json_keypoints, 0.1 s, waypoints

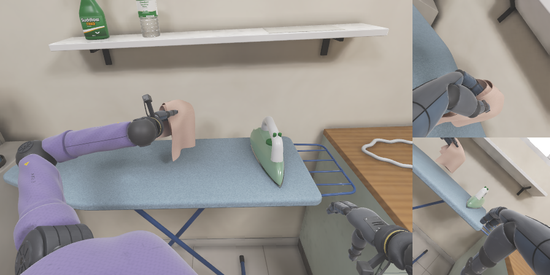R 612 -73 929, 24 30 -92, 59 71 38, 83, tips 17 -11 104, 26 92 106, 7 92 106. L 554 480 1086, 100 5 -8, 8 -91 42, 0, tips 17 -32 107, 26 -47 108, 7 -48 108. Camera 143 -130 1420, 58 63 -51, 72 -70 -5
{"right": {"points": [583.1, -109.0, 1039.9, 581.8, -109.4, 909.4, 642.7, -36.9, 948.9], "thumb": [16.7, -11.1, 104.1], "index": [26.3, 92.3, 106.1], "middle": [7.2, 92.3, 106.1]}, "left": {"points": [434.9, 474.5, 1095.0, 555.1, 471.2, 1090.0, 553.6, 489.4, 1081.6], "thumb": [17.1, -31.8, 106.6], "index": [26.3, -47.5, 108.1], "middle": [7.2, -47.5, 108.1]}}

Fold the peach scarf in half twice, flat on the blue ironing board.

{"right": {"points": [583.1, -110.1, 1039.8, 581.7, -110.4, 909.3, 642.6, -37.9, 948.8], "thumb": [16.7, -11.2, 104.1], "index": [26.3, 92.7, 106.1], "middle": [7.2, 92.4, 106.1]}, "left": {"points": [433.5, 484.7, 1095.6, 553.8, 483.3, 1090.5, 552.1, 502.1, 1084.0], "thumb": [21.9, -71.1, 83.2], "index": [26.3, -20.0, 89.6], "middle": [7.2, -30.0, 98.6]}}
